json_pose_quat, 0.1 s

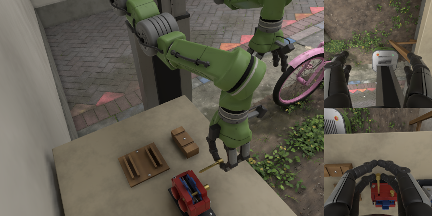R 641 -122 83, 0 -3 -100, 100 6 -1, 0, tips 18 -7 146, 18 6 146, -18 12 146, -18 -12 146. L 441 130 127, 0 0 -100, 0 -100 0, 126, tips 18 74 147, 18 -74 147, -18 -74 147, -18 74 147. Base. Camera 953 -360 613, -71 21 -67, 38 92 -11
{"right": {"position": [0.641, -0.122, 0.083], "rotation": [0.010, 0.685, 0.729, -0.013], "gripper": 0.000, "thumb": [0.018, -0.007, 0.146], "index": [0.018, 0.006, 0.146], "middle": [-0.018, 0.012, 0.146], "ring": [-0.018, -0.012, 0.146]}, "left": {"position": [0.441, 0.130, 0.127], "rotation": [0.000, 1.000, 0.000, -0.001], "gripper": 0.126, "thumb": [0.018, 0.074, 0.147], "index": [0.018, -0.074, 0.147], "middle": [-0.018, -0.074, 0.147], "ring": [-0.018, 0.074, 0.147]}, "base": [0.000, 0.000, 0.000]}

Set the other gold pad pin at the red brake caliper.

{"right": {"position": [0.642, -0.123, 0.081], "rotation": [0.013, 0.685, 0.729, -0.016], "thumb": [0.018, -0.004, 0.145], "index": [0.018, 0.003, 0.145], "middle": [-0.018, 0.007, 0.144], "ring": [-0.018, -0.007, 0.144]}}
